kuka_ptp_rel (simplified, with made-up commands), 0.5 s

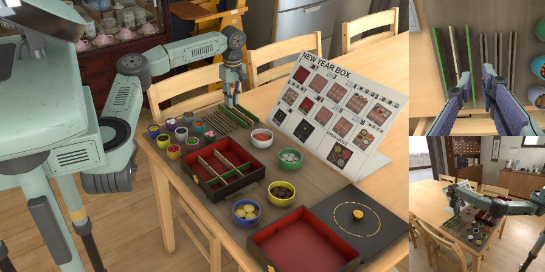R joints -74 101 91 68 79 94 87, 711 400 812, 0 -1 -100, -99 -16 0, 17. Torso joints 543. Base. Camera 241 -670 1523, 25 76 -60, 94 -34 -3

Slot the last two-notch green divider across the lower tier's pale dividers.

PTP_REL {A1 1.54, A2 -0.94, A3 0.88, A4 -3.90, A5 0.58, A6 -0.46, A7 -0.80}
